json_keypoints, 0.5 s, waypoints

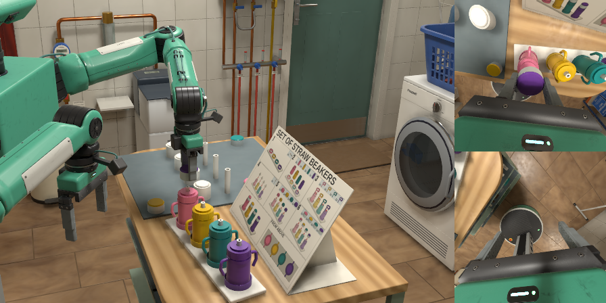R 362 -268 269, 0 0 -100, -21 -98 0, 110. L 504 143 185, 1 0 -100, 47 -88 0, 49. Base. Camera 736 -1224 873, -8 91 -41, 99 10 2
{"right": {"points": [362.0, -267.8, 389.1, 375.5, -204.8, 268.8, 348.7, -332.0, 269.4]}, "left": {"points": [503.3, 143.1, 305.2, 520.7, 112.7, 185.3, 487.8, 173.9, 185.1]}, "base": [0.0, 0.0, 0.000]}

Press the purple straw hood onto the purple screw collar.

{"right": {"points": [361.7, -268.5, 389.3, 375.2, -205.4, 269.1, 348.4, -332.6, 269.6]}, "left": {"points": [612.0, -25.3, 321.4, 629.4, -50.4, 201.6, 597.3, -0.3, 201.2]}}
